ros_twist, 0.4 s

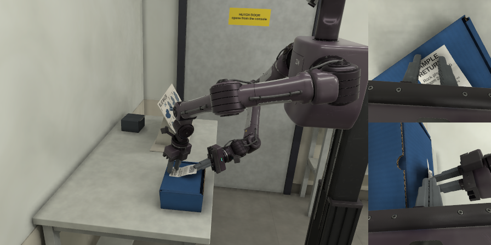R 452 -38 103, 82 52 -22, 26 0 97, 0. L 551 -31 93, 19 -15 -97, -64 -77 0, 30. Base. Camera 416 1070 742, 8 -93 -37, -99 -10 3

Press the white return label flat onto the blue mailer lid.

right_twist: {linear: {x: 0.000, y: 0.000, z: 0.000}, angular: {x: 0.00, y: 0.00, z: 0.00}}
right_gripper: {position: 0.008}
left_twist: {linear: {x: 0.000, y: 0.000, z: 0.000}, angular: {x: 0.00, y: 0.00, z: 0.00}}
left_gripper: {position: 0.030}
cmd_vel: {linear: {x: 0.000, y: 0.000}, angular: {z: 0.000}}
